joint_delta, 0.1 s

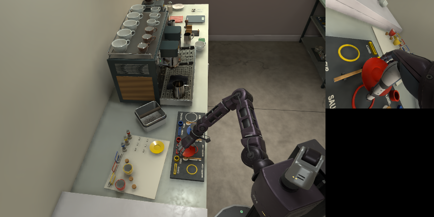R joints 54 116 -96 116 118 -12 -38, 272 -454 30, 3 0 -100, 98 17 3, 81, tips 9 -17 100, 18 88 104, 3 87 103, -12 84 102, -24 94 81. Torso joints 694. Base. Camera 532 207 1208, -14 -66 -74, -96 28 -8

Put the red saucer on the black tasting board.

R606550386486549478412497t499507502i500498501m500497500r501496500l499501499 B500500500
